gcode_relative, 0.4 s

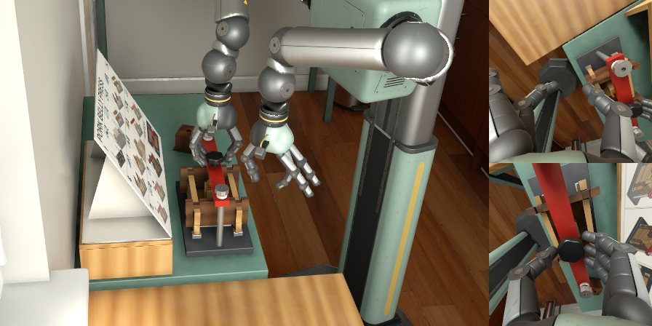R 464 43 188, 0 1 -100, 89 -45 0, 41, tips 0 -30 145, 23 27 146, 0 30 147, -23 27 146. L 415 219 223, 0 0 -100, 67 -74 0, 38, tips 0 29 145, 23 -102 129, 0 -27 146, -23 -103 129. Base. Camera 1033 1304 1078, -38 -74 -55, -91 42 6

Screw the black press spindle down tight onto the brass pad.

T1 G91 G1 X0.3 Y0.0 Z0.0 A0.0 B0.0 C-2.9 S23.7
T1 M100 (thumb) 0.0 13.4 -4.6
T1 M100 (index) 0.0 -5.4 -1.6
T1 M100 (middle) 0.0 -5.8 -2.4
T1 M100 (ring) 0.0 -4.7 -1.6
T2 G91 G1 X0.0 Y0.0 Z0.0 A0.0 B0.0 C0.0 S37.2
